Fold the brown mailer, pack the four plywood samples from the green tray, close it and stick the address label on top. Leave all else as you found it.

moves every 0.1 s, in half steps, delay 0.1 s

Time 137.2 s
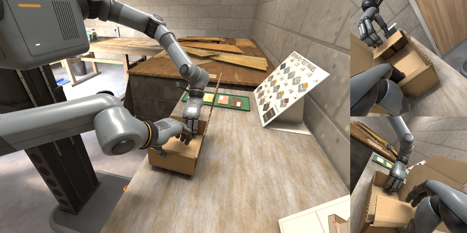C532 R497584349522594526568466565056t517510623i527582625m506582625r484580621e389538292 L515608400501600501524499597006t516461622i525440623m506438623r486438621e476517483

R452440521498528504500t500504500i500498500m500498500r500498500 Lt500492498i500506498
R468462556499534502500t499509500i499493500m500493500r501491500e456562553 Li500507497m500502499
R492488583497536501500t499512500i499488500m500488500r501488500e482598596 Lm500503499
R503504597497536501500t500502500i500499500m500499500r500496499e500602619
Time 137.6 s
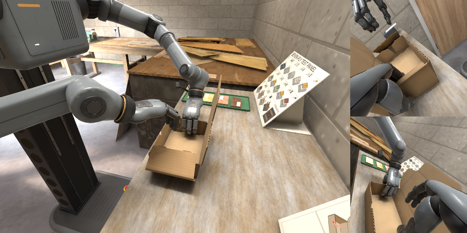C532 R489574356525595520582468548046t517516623i526579625m506579625r485577622e378542294 L515608400501600501524499597005t515461622i525440623m506438623r486438620e476517483

R506506600497536501500t501506499i500497499m500499499r500497499
R508508601497536501500t500501500i500496500m500497500r500498500 Lt500492497
R510512602497536501500t500503500i500495500m500495500
R514516601497536501500t499502500i500496500e524534618
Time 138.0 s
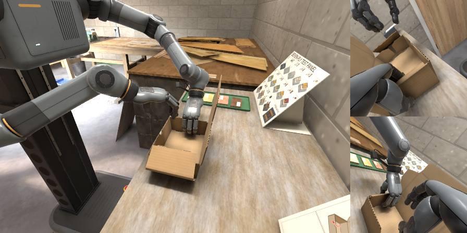C532 R491575377528595512592470524035t517521623i526573625m506574624r485572621e379561321 L515608401501600501524499597005t515461622i525440623m506439623r486439620e476517483

R517520600497536501500t500503500m500499500r500499500e544516581
R520524599497534501500t500509498i500496499m500498499e567502552
R519526595497534501500t500501500i500499500m500498500e582494543 Lt499492497
R518538581498534499500t500503500i500498500e575490544
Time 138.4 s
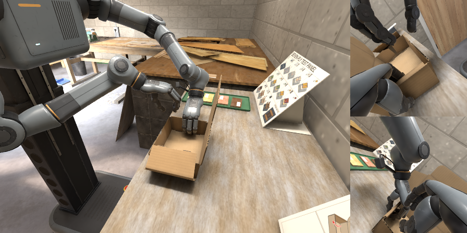C532 R495580399529596502596471499027t517527623i526569624m506571624r485570621e389565341 L515608401501600501524499597005t515461622i525440623m506439623r486439620e476517483

R514550566498534499500t500496502i500501501m500500501e550492557
R507538540500522500500t500497501
R502514516500508500500
hold
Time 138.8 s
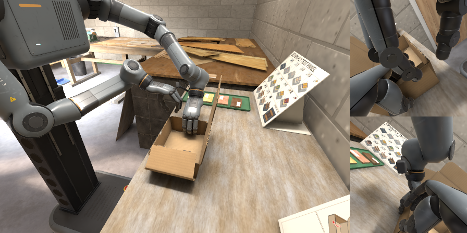C532 R498588410529596494593471480029t517524624i526569625m506570625r485570621e400564351 L515608401501600501524499597005t514461622i525440623m506439623r486439620e476517483

Lt499493498
hold
hold
R490504487501498503500 Li500507498
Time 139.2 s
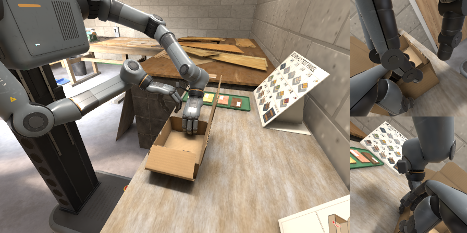C532 R497588410529596494593471480030t517523624i526570625m506570625r485570621e401564352 L515608400501600501524499597005t514461622i525440623m506439623r486439620e476517483

R484508476500498504500
R488514482
R496520494 Lt500492497
R500522500 L500502500
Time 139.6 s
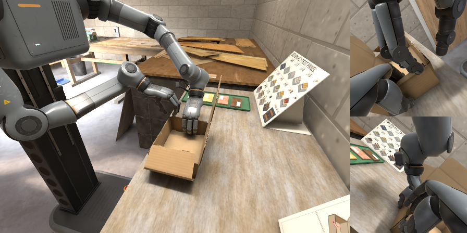C532 R495591407527596495594473481030t517523624i526570625m506570625r485570621e398564349 L515608400501600501524499597005t513462622i525441623m506439623r486439620e476517483

R499522502 L502506501
R499524502 L500508500t500492498
R500530500 L500510500
R501532498m500498501
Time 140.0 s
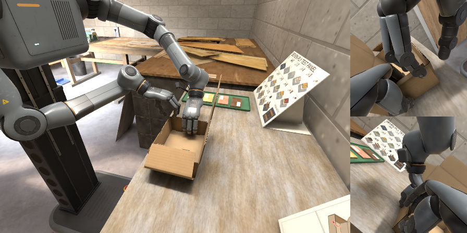C532 R495593407529596494594471481031t517523624i526570625m506572624r485570621e397564349 L515608400501600501524499597005t513462622i525441623m506439623r486439620e476517483

R501534498 Lt501491497m500502499
Rm500497502 Li500506498
Rm500496502
Rm500495503 Lm500502500r500502500
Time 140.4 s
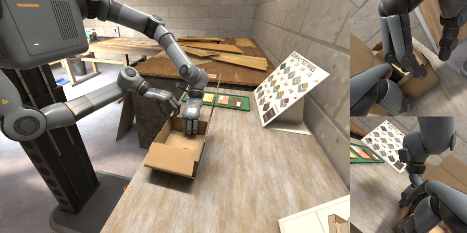C532 R495593407530595494593469481031t517523624i526570625m506572623r485570621e397564349 L515608400501600501524499597005t512462622i525442623m506440623r486439620e476517483

hold
Rm500494503
Rm500495503
Rm500495503 L504504500
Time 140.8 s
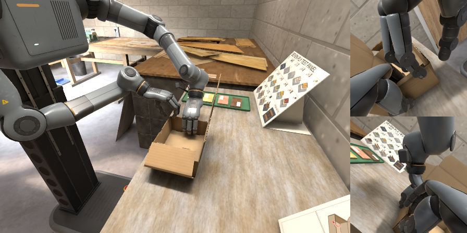C532 R495593407531595494593469481031t517523624i526570625m506572623r485570621e397565349 L515608400501600501524499597005t512463622i525442623m506440623r486440620e476517483

Li500506498r500503499
hold
hold
Rm500495502 L504504500
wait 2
Rm500494502
Lt502490497
R502536496 L504504502t501495499i500503499m500501500r500501500
R500538496 L502506501t500501500i500499500m500499500r500499500
R500540496
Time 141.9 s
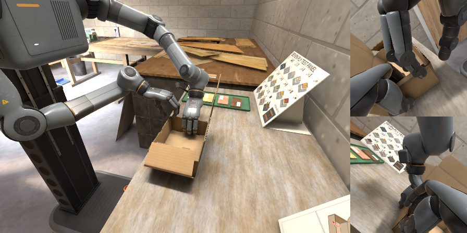C532 R495593407531595494593469481030t517523624i526570625m506570625r485570621e397565349 L515608400501600501524499597005t513463622i525442623m506440623r486440620e476517483

R500542496 Lt500502500i500498500m500498500r500498500
R500542496 L504504502t500502500i500498500m500497500r500497500
L504502502t500503500i500496500m500496500r500496500
Lr500498500
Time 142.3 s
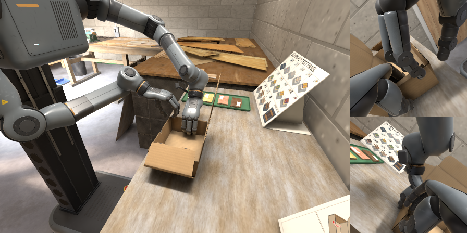C532 R495593407531595494593468481030t517523624i526570625m506570625r485570621e397565349 L515609400501600501524499597010t512465623i525440623m506438623r486438620e476518483

R500542496m500495501 Lt501505500i500497501m500499500r500499500
Lt503505501m500499501r500499500
hold
Lt503502501i500499501m500499501r500498501
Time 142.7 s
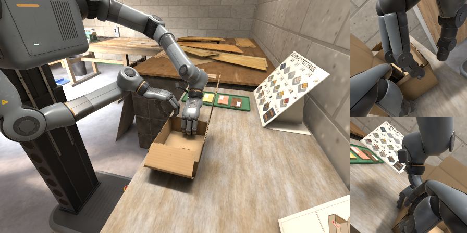C532 R495593407531595494593468481030t517523624i526570625m506570624r485570621e397565348 L515609400501600501524499597018t513470623i525436624m506435623r486435620e476517483

Lt502501500
Li500499501
Rm500495502
hold
L508504501
L508506501
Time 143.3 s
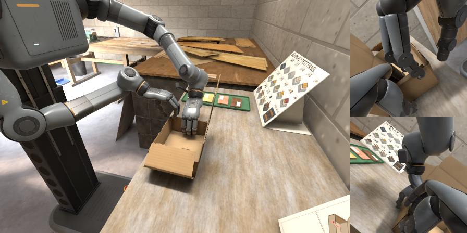C532 R495593407531595494593468481030t517523624i526570625m506570624r485570621e397565348 L515609400501600501524499597021t516472623i525434625m506434624r486434621e476517483

hold
hold
Li500499500
Rm500496502 L506502500t500501500m500499500
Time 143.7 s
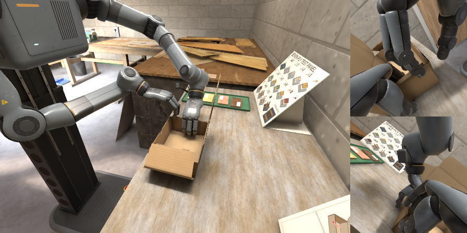C532 R495593407531595494593468481030t517523624i526570625m506570624r485570621e397565348 L515609400501600501524499597021t516472623i525435625m506434624r486434621e476518483

L514474497499502502500t500503500i500496500m500497500r500498500
L525434491497502503500i500497500
L524416495
L514418504499502502500e505456519
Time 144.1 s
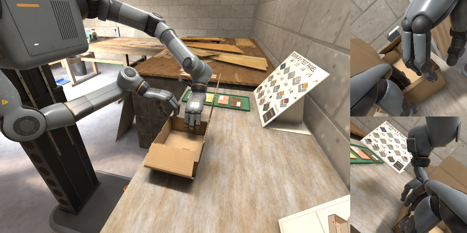C532 R495593407531595494593468481030t517523624i526570625m506570624r485570621e397565348 L517602400500600500525500597026t516474623i525432625m506432624r486432621e477515483

L508442518
L507472531
L504500528
L504518512
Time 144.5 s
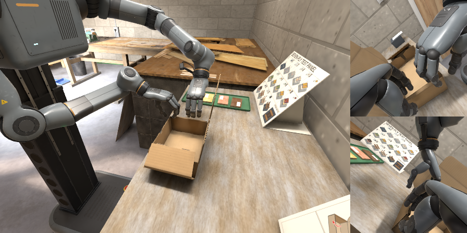C532 R495593407531595494593468481030t517523624i526570625m506571624r485570621e397564348 L519588404500600500526500597027t516475623i525431625m506431624r486432621e476508489

L504528502
L503530499
Rm500495503 L504526500
L505530504
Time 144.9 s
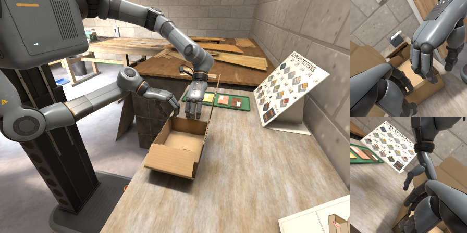C532 R495593407531595494593468481030t517523624i526570625m506571624r485570621e397564348 L518591404500600499526501597026t516475623i525432624m506433624r486432621e476510489

L507532505m500498501
Lm500497502
Rm500493501 Li500497501
L506530507m500496502
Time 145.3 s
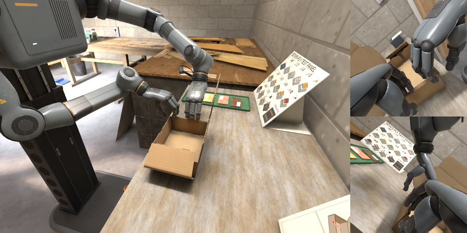C532 R495593407532595494593468481031t517523624i526570625m506572626r485570621e397564348 L518592404500600498526502597024t516475623i525434624m506434623r486432621e476511488

Rm500493500 Li500496502m500495503
Lm500494503
R504540495m500492500 Li500495502m500494504
R502538494m500492500 Lm500493504
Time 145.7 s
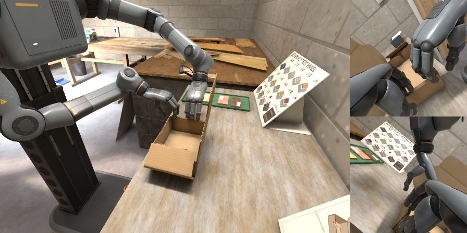C532 R495593407531595494593468481031t517523624i526570625m506572625r485570621e397564348 L518592404500600498526502597025t516475623i525434624m506434623r486432621e475511488

R499510497m500492500 Li500494501
R492472499 Lm500493504
R487450484504488506500e487502473 Lm500493504
R483450456505472498500m500501499e482498419 Lm500492504
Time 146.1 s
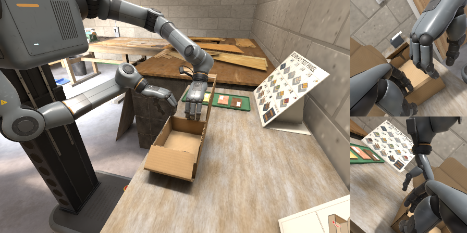C532 R493588407528596495594471482027t517523624i526570625m506565626r485570621e396565349 L518592404500600497526503596026t516475623i525432625m506433623r486432621e475511489

R484464435504464495500m500505499e472492391 Li500495501m500493504
R487470427505464493500t500502500i500499500m500504500r500499500e465482390 Lm500493505
R491478427505464493500t500496500i500505500m500508500r500504500e464470390 Lm500493505
R496486427505464493500t500490500i501510500m500512500r499510500e465456386 Li500499500
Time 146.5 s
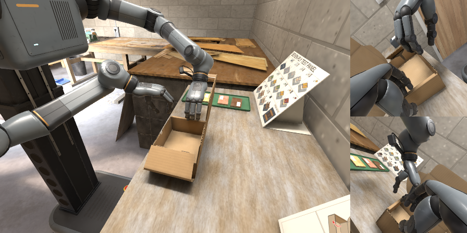C532 R489581395532594505594467503029t517523624i526569625m506568625r485570621e390563328 L518592404500600497526502596028t516475623i526429625m506433623r486432621e475511489

R498490426505464493500t500485500i501515500m500515500r499515500 Li500503499
R500494422505462493500m500512500 Li500504499m500490506
R502496421505462493500
R504496422505464493500 Li500502500m500489506
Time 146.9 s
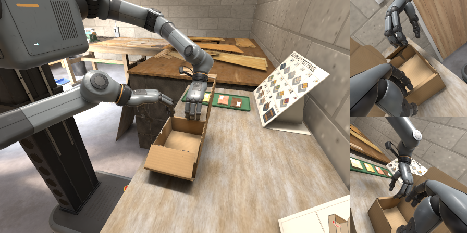C532 R486577377535592519586461531057t517510624i527584625m506584625r484584621e383551303 L518592403500600497526502596027t516475623i526430625m506434623r486432621e475510489

R504498424505464493500 Lm500488506
R506498422505464493500
R509500421507464494500 Lm500487506
R511502420507464494500 Lm500487506
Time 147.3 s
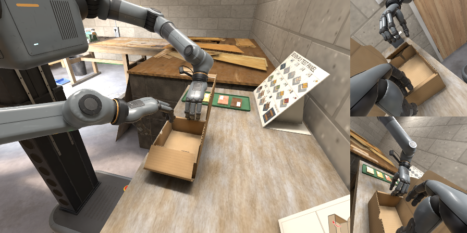C532 R486575363534589530574455550059t517509624i527585625m506585625r484585621e383527284 L518592404500600497526502596026t516475623i526431625m506434624r486432621e475510489

R521504418505464493500 Lm500486506
R532508418504464495500e568418492
R539514423504464495500e565464505 Lm500486506
R540524430504462495500e572494515 Lm500486506
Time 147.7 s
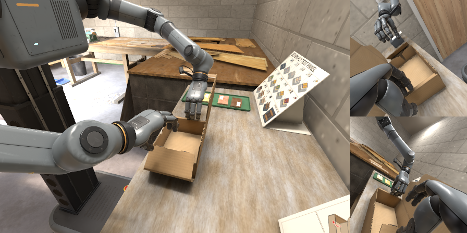C532 R489575344529585544552447567059t517509624i527585625m506585625r484585621e395502277 L518592404500600497526502596027t516475623i525431625m506432624r486432621e475510489

R537540446504462495500e579520524
R528560464504462495500 Lm500485506
R519570486502474496500
R513570505500490500500t500501500m500499500r500499500
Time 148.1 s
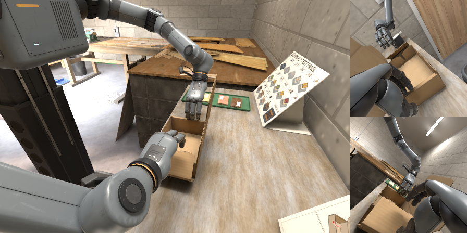C532 R495584334520582554529443577059t517509624i527585625m506585625r484585621e411506282 L518592404500600497526503596027t516475623i525431625m506432624r486432621e475510489

R512554524497498501500i500499500r500498500
R518528540495500502500t500502500i500500499r500499500 Lm500484506
R522516546490502504500t500505500i499494500m500495500r500495500
R520516545479502509500t500500499i500495500m500495500
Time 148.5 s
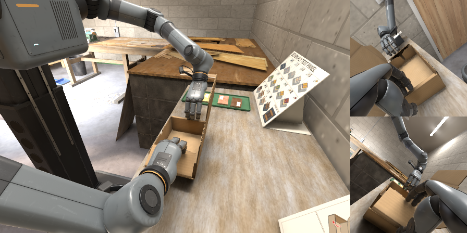C532 R496592339518583553527444578058t517509624i527584625m506584625r484584621e417514287 L518592404501600497526502596027t516475623i525431625m506432624r486432621e475510489

R518520540472500510500t500499500i499495500m500495500r500495500
R517526533469500511500i500495500m500494500r500495500
R513526521467500512500t500502500i500499500m500499500r501494500 Lm500483506
R511518511466500514500t501509500i500497500m500499500
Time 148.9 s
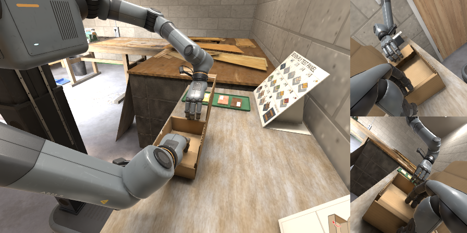C532 R499597348512594533531465588052t517509624i526577625m506578625r485578621e422510289 L518592404501600497526503596027t516475623i525431625m506432624r486432621e475510489

R508518506464500513500
R507524505464500513500
R506528502470500514500m500498500
R507526503478500510500t500505499i500495499m500496499r500498499
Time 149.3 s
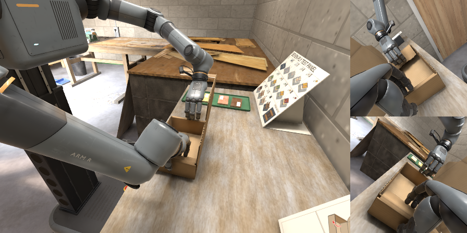C532 R500599349504599511533489594046t517515624i526577625m506579625r485575621e431500293 L518592404501600497526503596027t516475623i525431625m506432625r486432621e475510489

R506524500487500505500t500505499m500495499
R507522499i500496500r500499500
R505520498t500505500i500497500m500497500
R505518498t500506500i500496500m500497500
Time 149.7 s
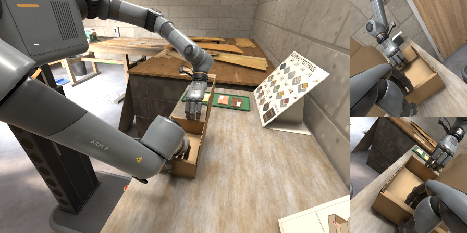C532 R499604349500600500533500594036t517520623i526572624m506574624r485573621e436498297 L518592404501600497526503596027t516475623i525431625m506431625r486432621e475510489

R506514496t500507500i500496500m500497500r500499500 L504506502
R505508493t500508499i500495500m500496500 L503470499t500501500i500499500m500482505r500499500e505474504
R503504493t500509498i500494499m500496499r500498500 L484462487504488502500m500486502r500498500e500464515
R498500495t501509498i499493498m500495499 L460468477499472497500m500508496
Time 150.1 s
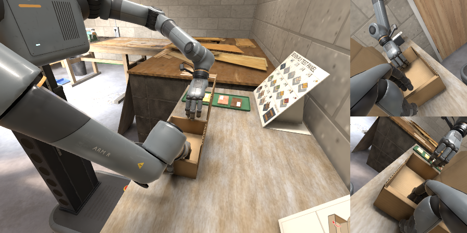C532 R500607348499600500533500594027t517526623i525568624m506570624r485572621e436500297 L519588403500600499525501597036t516475623i526431625m506416630r485431621e475508490

R493498495t501508498i499493498m500495499r500498500 L442482474495464496500m500514495
R495498496t501507499i500494499r500498500 L440486473493462495500m500513496
R499500497t500507499i500494499m500496500 L443492470493462497500m500507498
R500502496t500507499i500494499r500498500 L443494465490464498500
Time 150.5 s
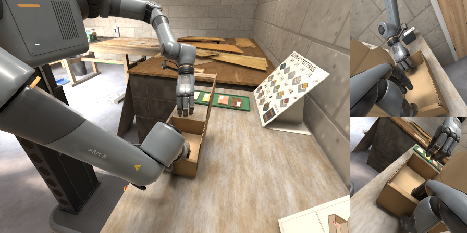C532 R499606346499600500533500594016t518532622i525563623m506565623r485570621e435500296 L507584398503600496498504600030t516476623i526430625m506428625r485430621e472502497

Rt500509498i499492499m500495500r500498500 L444496462491464496500
Rt501510497i499491498m500495499r500498499 L445496460491462496500
Rt501511497i499491498m500494499r500498499 L448496459491462496500
Rt501512496i499491497r500498500 L453498457492462494500
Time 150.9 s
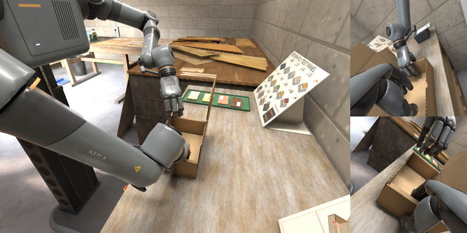C532 R499606346499600500533500594013t517533622i525561624m506563624r486568620e435500296 L494583389507599491471510595029t516476623i526430625m506430625r485430621e466513501

Rr500499500 L458502455493462495500
Rt501512496m500495498 L462504450493460495500
Rt501512497r500499500 L468506446493460495500
L471506445493462495500
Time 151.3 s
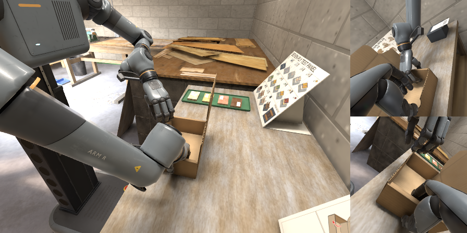C532 R499607346499600500533500594010t517534622i525560623m506561624r486566620e435500296 L485583378513599489446517582029t516476623i526430625m506430625r485430621e458534495

L474508442493462495500
Ri499492498m500495498r500499500 L477508441493462497500
L478508439493462497500
L478510439493462495500e473544409
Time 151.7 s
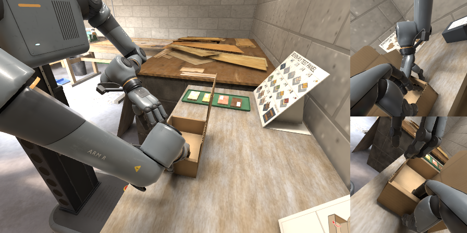C532 R499606346499600500533500594005t517537622i525558623m506560623r486565620e435500296 L480584365519597487425522562029t516476623i526430625m506430625r485430621e450551479

Rt501509497i499492497m500495498r500499500 L481514442493464495500
L485518446495464496500
L491516464496474498500
L495506485
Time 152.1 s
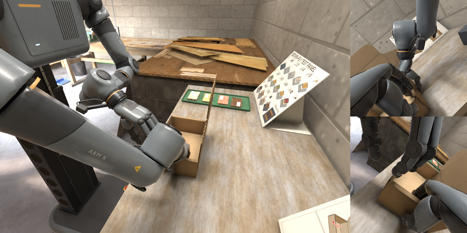C532 R499607346499600500533500594005t517537622i524558623m506559623r486564620e435500296 L476587353525596489412527539029t516476623i526430625m506430625r485430621e443559459

hold
hold
hold
hold
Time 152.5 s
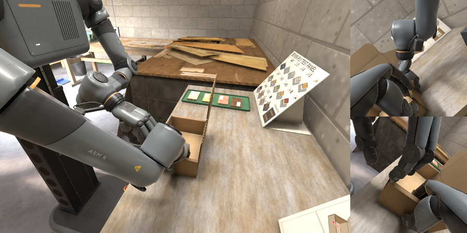C532 R499607346499600500533500594005t517537622i524558623m506559623r486564620e435500296 L476587352525596489411527537029t516476623i526430625m506430625r485430621e442560456

hold
L496498498
L496498500
hold
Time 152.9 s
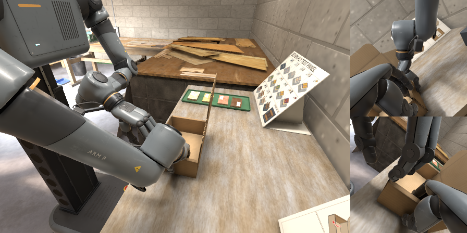C532 R499607346499600500533500594005t517537622i524558623m506559623r486564620e435500296 L475587352525596489411527537029t516476623i526430625m506430625r485430621e442560456

hold
Ri500493498m500494498r500499500
L503500499
L512506496500498500500
Rt501509498 L524514495
